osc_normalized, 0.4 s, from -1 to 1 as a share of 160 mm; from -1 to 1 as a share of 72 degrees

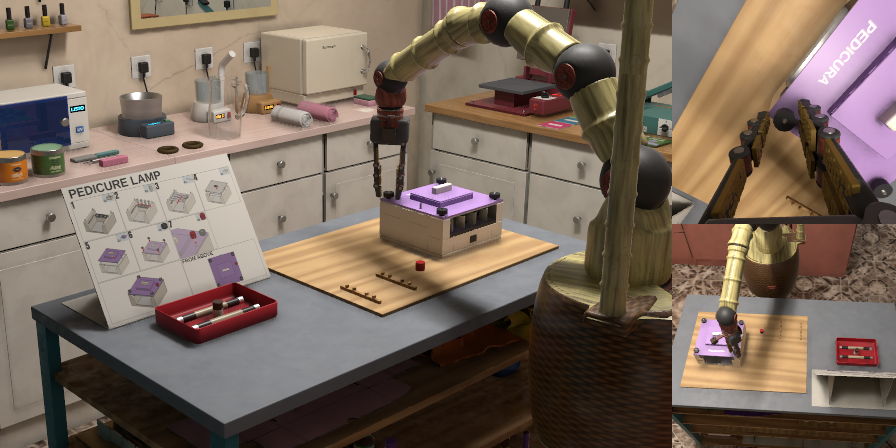R 745 -192 140, 1 0 -100, -84 -54 0, 35. Base. Camera -692 1731 844, 61 -73 -31, -77 -64 0

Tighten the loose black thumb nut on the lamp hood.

[0.001, -0.003, 0.000, -0.005, -0.004, 0.093, 0.73, 0.000, 0.000, 0.000]
